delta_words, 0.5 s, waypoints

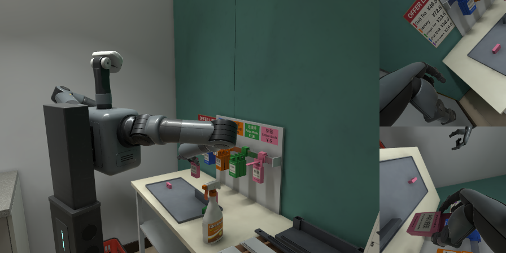R 14 441 1337, 45 82 36, -51 -10 86, 31, tips 16 13 124, 26 76 125, 6 45 64, -13 42 57. L -376 424 1690, -3 100 8, -95 0 -32, 43, tips 16 -6 124, 27 -87 125, 6 -44 75, -13 -40 66. Base. Camera 667, 0 18 98, 100 2 0

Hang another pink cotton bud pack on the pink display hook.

R right 140 up 18 near 145 cw 5 close 16t502512499i499490499m500500500r500499500 L right 0 tipaway 0 open 1t500500500i500500500m500500500r500500500 B500500500
